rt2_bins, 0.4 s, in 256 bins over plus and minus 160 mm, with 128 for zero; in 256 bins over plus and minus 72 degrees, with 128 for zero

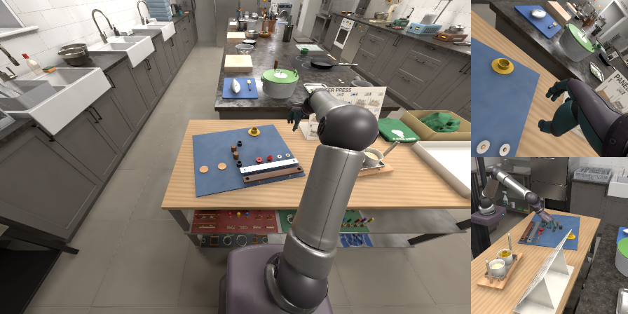R 709 -153 1001, 0 1 -100, 100 3 0, 51, tips 15 14 124, 24 80 125, 6 80 125, -10 40 66, -21 39 60. Base. Head 0 48. Camera 22 153 1510, 67 0 -74, 0 -100 0

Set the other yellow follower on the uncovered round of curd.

0 166 191 108 128 128 133 120 128 128 128 128 128 128 128 128 128 128 128 128 128 128 128 128 128 128 128 128
